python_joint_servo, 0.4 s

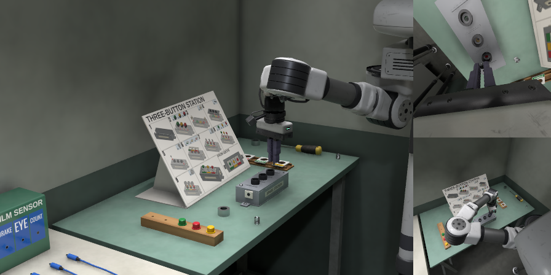R joints -69 109 94 134 79 74 -138, 582 9 107, 0 0 -100, 97 -26 0, 9. Torso joints 629. Camera -208 1552 675, 54 -80 -28, -83 -56 -1
arm.servo_j([-1.200, 1.903, 1.645, 2.345, 1.372, 1.288, -2.410])
arm.gripper.move(0.009)
torso.move(0.629)

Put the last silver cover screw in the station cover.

arm.servo_j([-1.090, 1.888, 1.712, 2.391, 1.441, 1.237, -2.817])
arm.gripper.move(0.000)
